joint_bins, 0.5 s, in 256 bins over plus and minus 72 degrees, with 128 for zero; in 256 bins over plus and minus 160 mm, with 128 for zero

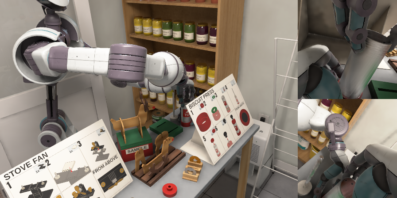R joints 113 48 -123 110 -111 29 -150, 657 -119 149, 2 1 -100, 71 70 2, 42, tips 21 27 153, 34 89 154, 9 90 154. L joints 49 16 -43 72 87 -64 -6, 663 -115 18, -53 -52 -67, -70 71 0, 33, tips 22 -21 153, 22 -94 155, 9 -56 79. Torso joints 553. Base. Camera 333 -1319 840, 9 88 -47, 99 -15 -8

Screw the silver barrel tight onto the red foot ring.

120 129 139 135 97 152 177 58 128 128 128 128 128 128 128 128 128 128 128 128 128 128 128 128 38 128 128 128 128 128 128 128 128 128 128 128 128 128
